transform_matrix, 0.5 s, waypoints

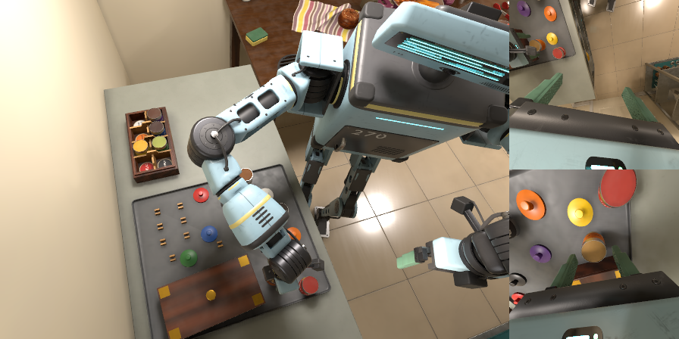R 500 -252 79, 0 0 -100, 90 43 0, 64. L 480 20 356, 0 -1 -100, 0 100 -1, 110. Base. Camera 633 -360 946, -45 0 -89, -15 99 8
right matrix: -0.429 0.903 -0.001 0.500 0.903 0.429 -0.004 -0.252 -0.003 -0.003 -1.000 0.079; gripper: 0.064
left matrix: -1.000 -0.003 0.002 0.480 -0.003 1.000 -0.005 0.020 -0.002 -0.005 -1.000 0.356; gripper: 0.110
base: 0.000 0.000 0.000

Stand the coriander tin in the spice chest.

right matrix: -0.429 0.903 0.000 0.500 0.903 0.429 -0.004 -0.251 -0.004 -0.002 -1.000 0.062; gripper: 0.037
